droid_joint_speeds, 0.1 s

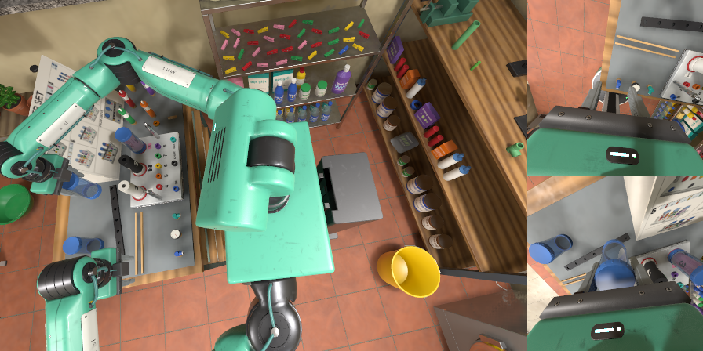R joints 96 31 -93 83 -85 90 -123, 672 -162 1107, 1 1 -100, -10 -100 -1, 56. L joints 93 38 -82 121 -83 97 89, 465 119 1130, 0 0 -100, 11 -99 0, 50. Torso joints 715. Base. Camera 73 113 1836, -2 -31 -95, -99 10 -1

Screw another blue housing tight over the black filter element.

[0.14, 0.43, 0.10, 0.54, 0.09, 0.18, -0.50, 0.58, 0.00, 0.00, 0.00, 0.00, 0.00, 0.00, 0.00, 0.55, 0.000, 0.000, 0.000, 0.00]
